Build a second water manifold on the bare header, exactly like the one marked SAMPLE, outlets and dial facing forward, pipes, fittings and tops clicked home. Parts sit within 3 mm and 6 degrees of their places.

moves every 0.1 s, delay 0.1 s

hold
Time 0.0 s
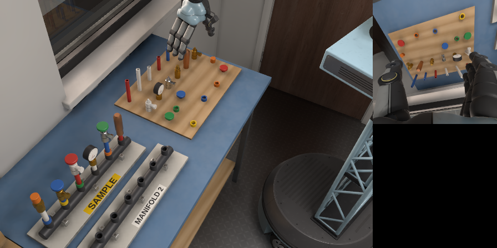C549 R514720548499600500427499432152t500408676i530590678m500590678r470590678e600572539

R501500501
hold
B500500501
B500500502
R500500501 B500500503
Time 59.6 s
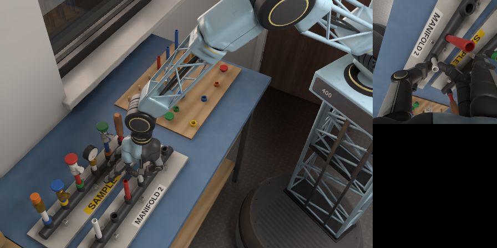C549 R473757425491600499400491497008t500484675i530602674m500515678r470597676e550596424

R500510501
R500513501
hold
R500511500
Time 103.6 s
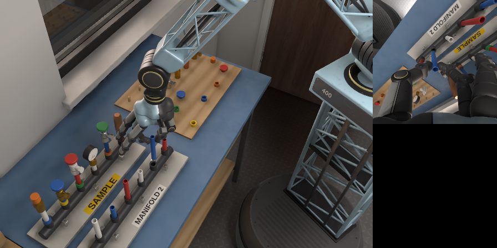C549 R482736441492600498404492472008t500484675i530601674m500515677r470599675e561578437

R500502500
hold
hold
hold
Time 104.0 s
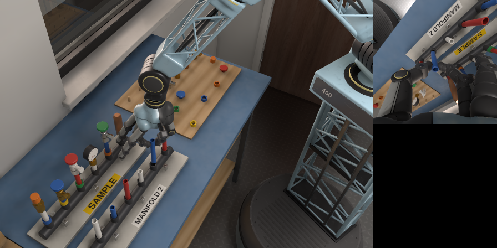C549 R482738441492600498404492472008t500484675i530601674m500515677r470599675e561578437

hold
hold
R499500501
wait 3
R500503500
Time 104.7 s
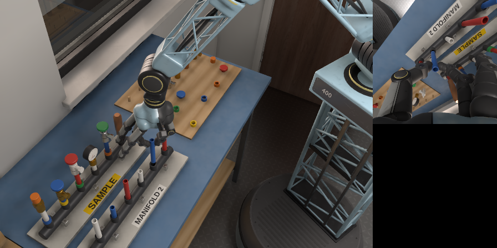C549 R482738441492600498404492472008t500484675i530601674m500515677r470599675e560578438

R500506500
R500507500
R500506500
R500507500
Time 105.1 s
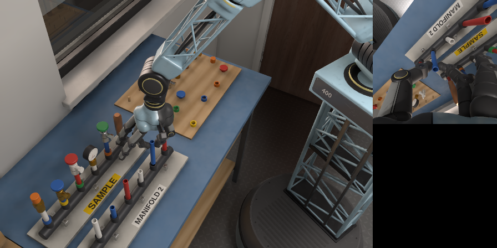C549 R482740441492600498404492472008t500484675i530601674m500515677r470599675e559580438

R500508501
R500509501
R500509500
R500509500
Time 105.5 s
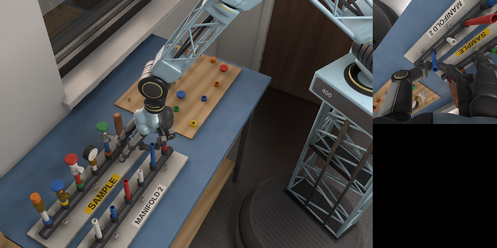C549 R482744441492600498404492472008t500484675i530601674m500515677r470599675e557582438

R500509500
R501508500
R501507499
R501509499
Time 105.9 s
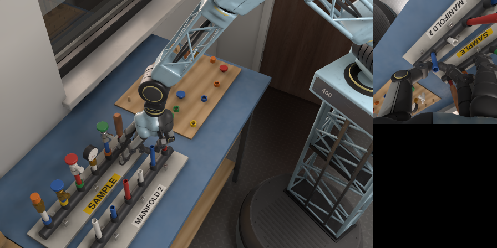C549 R482747441492600498404492472008t500484675i530601674m500515677r470599675e555584438

R500512500t500526487r500499500
hold
Rt500527486m500458475r500498500
Rr500497501
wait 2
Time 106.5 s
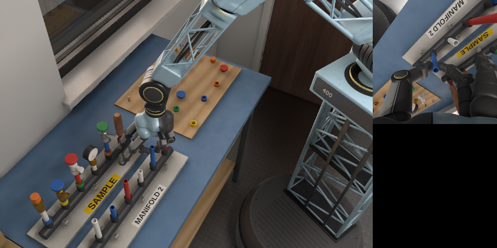C549 R482747441491600498405491472007t500485674i530601674m500516677r470595676e555584438

R500504499
R500499499
R500497500
R500497500
R500497500
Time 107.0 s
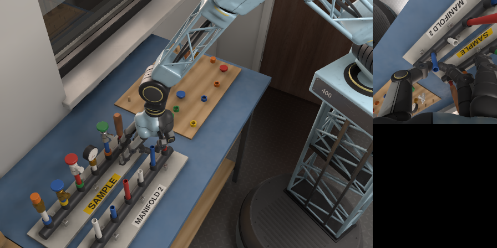C549 R482747441492600498404492472008t500484675i530601674m500515677r470595676e555583438

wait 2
R501499499t500514494m500477490
R501500499t500501500m500499500
Rt500499500m500501500
R500501500
R500501500t500499499m500500499
R500499500
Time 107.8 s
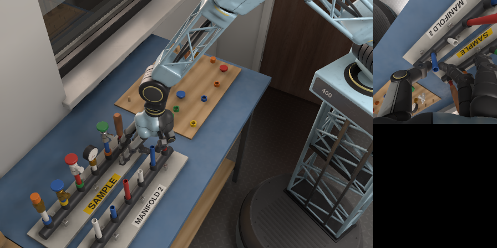C549 R482747441492600498404492472013t500482675i530601674m500518678r470595676e555583438

R500491500t500495500i500502499m500504500r500502499
R501482501t500490500i500512492m500509500r500515492
R504473506500501500500t500486500i500517488m500512500r500520489
R508470514500503500500t500490501i500517488r500520488e519480504
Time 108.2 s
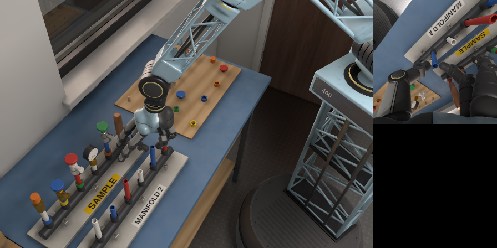C549 R483740442492600498404492472028t500474675i530610668m500525678r470607670e559579439

R515478529500506499500i500513490m500505501r500515489e516482510
R522491541500508499500r500510492e510486517
R524502547500509499500i500503497r500507494
R525508547500509498500i500503497
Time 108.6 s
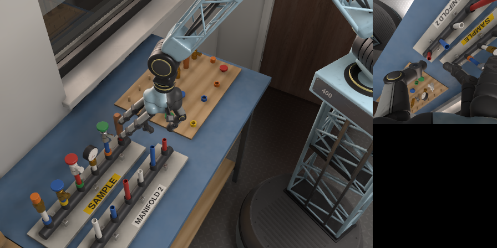C549 R491734458492600499402492483039t500468676i530622660m500530678r470623659e564572446

R525512545500509499500
R525513545500509499500i500505496r500501499
R525514546500509499500
R524514546501509499500i500503497
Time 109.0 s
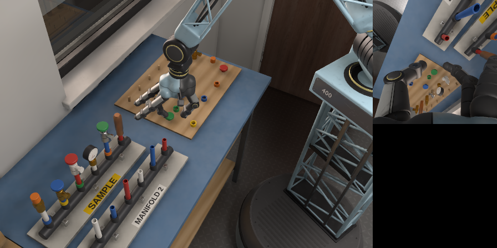C549 R501740478493600499400493496039t500468676i530624658m500530679r470624657e563572458

R525514546501509499500
R524514545500509499500
R525514546500509499500
R524513546500509499500
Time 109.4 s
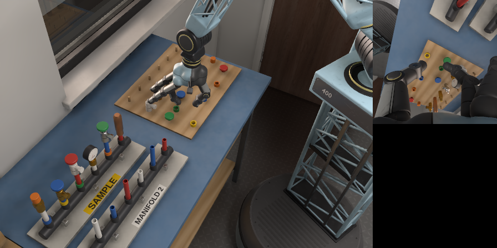C549 R512746499495600501401495510039t500468676i530625657m500530679r470625657e560573472

R525514545500509499500
R525514546500509499500
R525514546500509499500
R524513546500509499500
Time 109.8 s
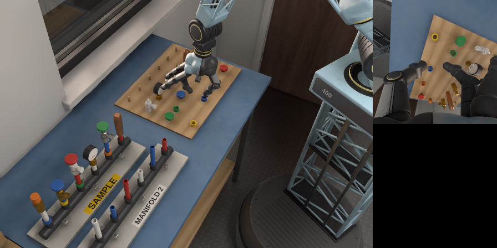C549 R522752519496600501403496524039t500468676i530625657m500530679r470625657e560576488

R525513545500509499500e500510534
R524514545500509499500
R524514545500509499500
R524515544500508500500
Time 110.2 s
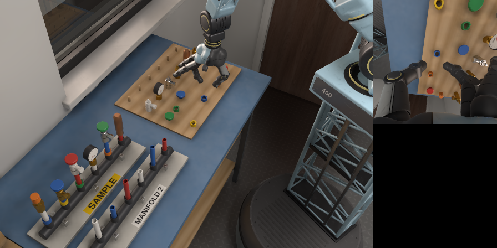C549 R533759539498600501407498537039t500468676i530625657m500530679r470625657e560581504

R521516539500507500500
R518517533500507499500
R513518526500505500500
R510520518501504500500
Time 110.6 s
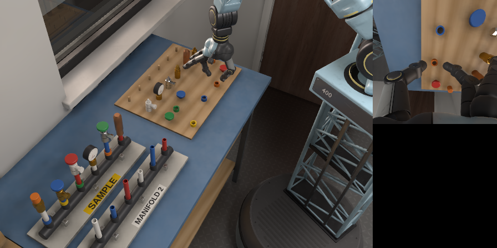C549 R540766554499600500411499545039t500468676i530625657m500530679r470625657e561588519

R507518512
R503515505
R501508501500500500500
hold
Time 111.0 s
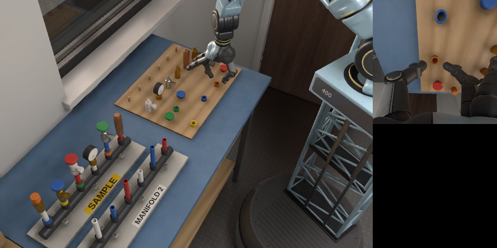C549 R542773557499600501412499547039t500468676i530625657m500530679r470625657e560593524

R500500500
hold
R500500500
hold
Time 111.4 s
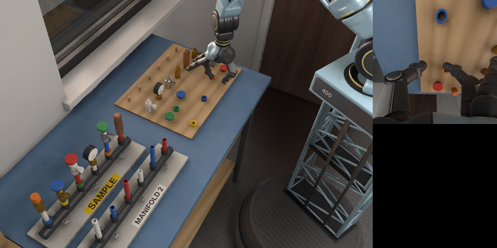C549 R542773557499600501412499547039t500468676i530625657m500530679r470625657e560593525

hold
R499494502500495500500
R499489504500489500500
R498489506500485500500
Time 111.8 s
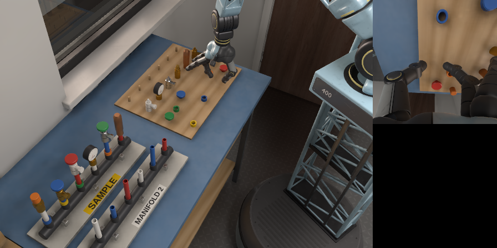C549 R542770558499600501408498540039t500468676i530625657m500530679r470625657e562591524

R498493506500483500500
R497496507500482500500
R497497507500482500500
R497498506500482500500
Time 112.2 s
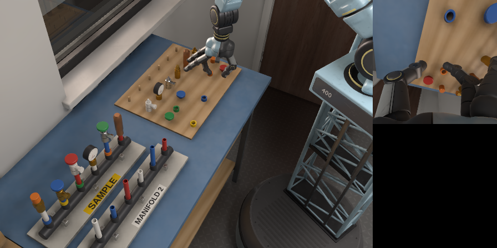C549 R541768561498600501401498514039t500468676i530625657m500530679r470625657e564590526

R498499506500482500500
R498499507499482500500
R497499507499482500500
R497500507500483500500
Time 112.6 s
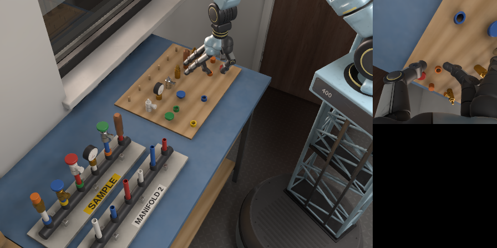C549 R539768564499600499401499486039t500468676i530625657m500530679r470625657e567590530

R497500506500483500500
R497500506500482500500e504502506
R498500507500482500500e504502506
R498500506500482500500e505502508
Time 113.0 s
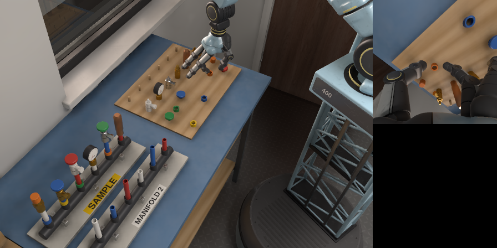C549 R538768567499600499408499460039t500468676i530625657m500530679r470625657e569591533

R498500506500482500500e505502509
R497501507500483500500e505503509
R497501507500483501500e505504509
R497502507500482501500
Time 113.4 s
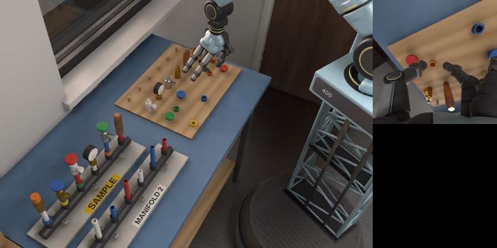C549 R537768570499600499423499437039t500468676i530625657m500530679r470625657e571593537

R498502507500482500500
R497504506500482500500
R497505506500483500500
R498508505500485500500
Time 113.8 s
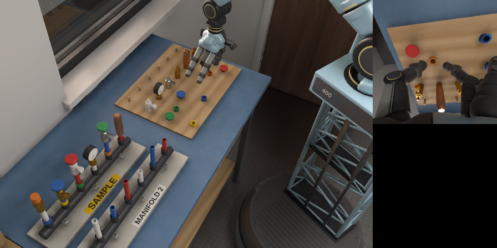C549 R536770573499600499443499418039t500468676i530625657m500530679r470625657e572595541

R499510504500489500500
R499508502500494500500
hold
hold
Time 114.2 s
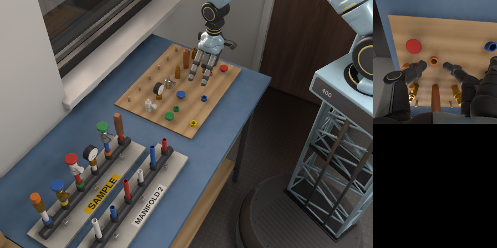C549 R535773574500600499452499412039t500468676i530625657m500530679r470625657e572598544

hold
hold
R500506501
R501511502
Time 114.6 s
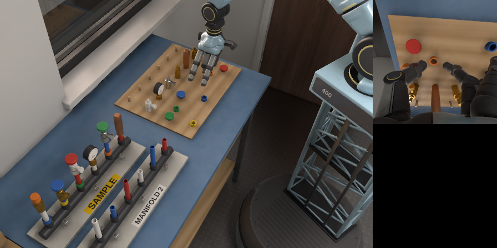C549 R535774574499600499452499412039t500468676i530625657m500530679r470625657e572599544

R501513502
R500510502
R500506500
hold
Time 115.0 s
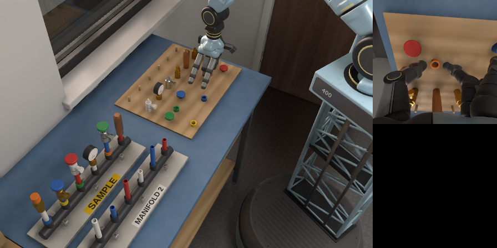C549 R535778575500600499452499412039t500468676i530625657m500530679r470625657e571602546

hold
R500499500
Rt500502500m500497499
R500501500t500505500m500494499
R499503500m500494500
Rt500505500
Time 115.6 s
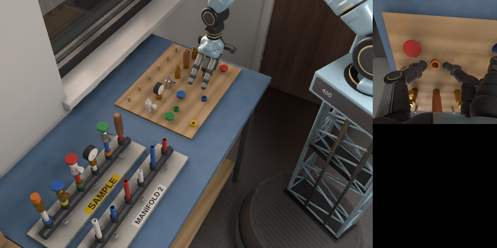C549 R535778575499600499452499412033t500471676i530625657m500527678r470625657e570603546

Rt500505500m500496500
Rt500505500m500495500
Rt500505500m500495500
Rt500505500m500495500
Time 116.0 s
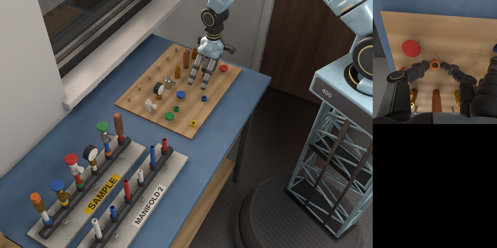C549 R535779575499600499452499412023t500476676i530625657m500522678r470625657e570603546

Rt500502500i500499501m500497499
Rt500505498i500495504m500491496r500496503
Rt500508496i500493506m500486494r500493506
Rt500509496i500493506m500485494r500493506
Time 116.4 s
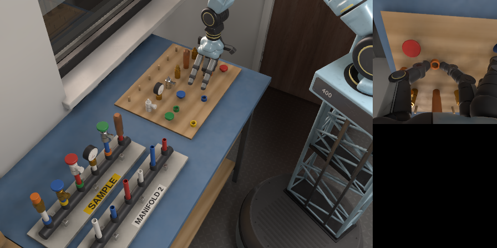C549 R535779575499600499452499412020t500477676i530622659m500520678r470622659e570603546

R501499500t500510497i500492506r500492506
R501494500i500492506m500486495r500492506
R500489499i500492506r500492506
R500488499i500492505r500492505
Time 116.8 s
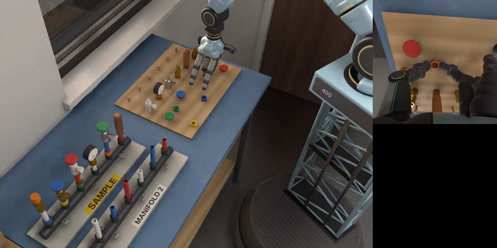C549 R535777575499600499452499412019t500478676i530613666m500520677r470613666e571601545

R500490500i500492505r500492505
Ri500492505r500492505
R500498500i500492505r500492504
hold
